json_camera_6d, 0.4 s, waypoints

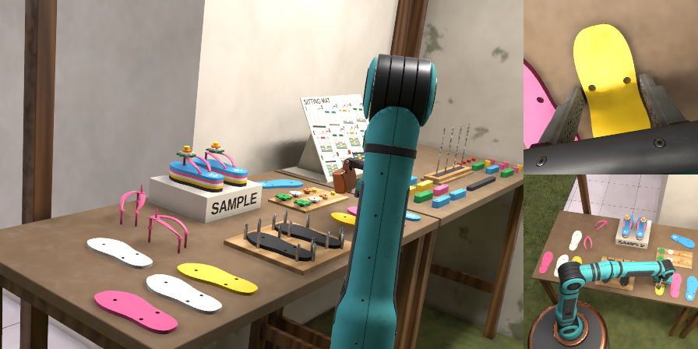R 287 128 1702, -11 96 24, -63 12 -77, 62. Camera 526, 11 -96 -25
{"arm": {"position": [0.287, 0.128, 1.702], "rotation": [0.773, 0.236, -0.589, -0.625, 0.123, -0.771], "gripper": 0.062}}

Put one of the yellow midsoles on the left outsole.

{"arm": {"position": [0.286, 0.131, 1.701], "rotation": [0.773, 0.236, -0.589, -0.625, 0.122, -0.771], "gripper": 0.054}}
